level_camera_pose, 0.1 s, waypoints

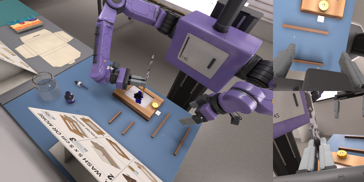R 99 491 445, 99 0 -13, -13 0 -99, 11. L 277 481 291, -32 91 25, 62 0 79, 94. Base. Camera 1395, 10 78 62, 99 -13 0
R525623361599500487487500401011 L569620323468591525562500579094 B500500500

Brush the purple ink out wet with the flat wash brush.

R525623358599500486486499401000
